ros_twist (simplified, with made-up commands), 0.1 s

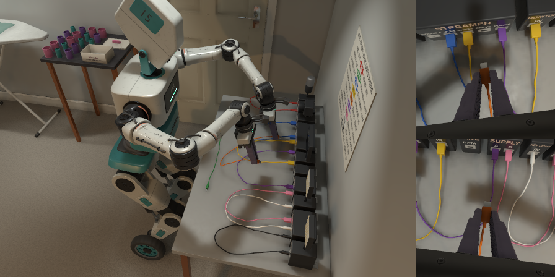R 522 -147 156, 29 -3 -96, -9 -100 0, 16. L 602 86 96, 28 1 -96, 1 -100 0, 16. Base. Camera 539 -1124 1159, -16 72 -68, 98 19 -2

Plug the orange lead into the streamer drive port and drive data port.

right_twist: {linear: {x: 0.091, y: 0.021, z: -0.042}, angular: {x: -0.01, y: 0.04, z: 0.11}}
right_gripper: {position: 0.000}
left_twist: {linear: {x: 0.120, y: -0.014, z: -0.091}, angular: {x: 0.04, y: 0.02, z: -0.07}}
left_gripper: {position: 0.000}
cmd_vel: {linear: {x: 0.000, y: 0.000}, angular: {z: 0.00}}
